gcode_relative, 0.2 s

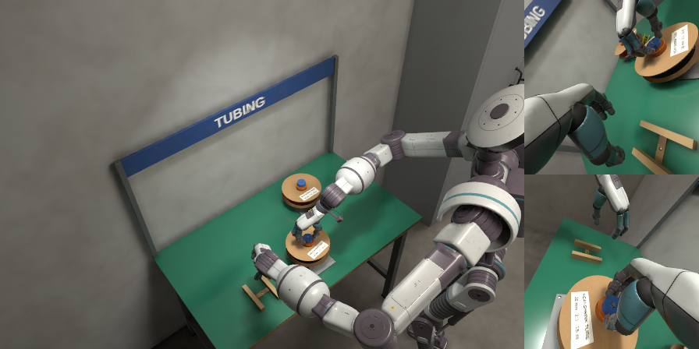R 618 205 136, -1 0 -100, 77 64 -1, 35, tips 17 28 153, 34 81 154, 9 85 155. L 726 461 175, 34 13 -93, -51 85 -7, 72, tips 22 -12 153, 34 -104 154, 9 -104 154. Base. Camera 90 1299 1746, 40 -59 -70, -86 -50 -7

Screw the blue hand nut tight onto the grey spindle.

T1 G91 G1 X-0.2 Y-0.5 Z0.4 A0.0 B-0.1 C-20.2 S19.3
T2 G91 G1 X0.0 Y0.0 Z0.0 A0.0 B0.0 C0.0 S72.1
M100 (base) -0.3 0.1 0.1
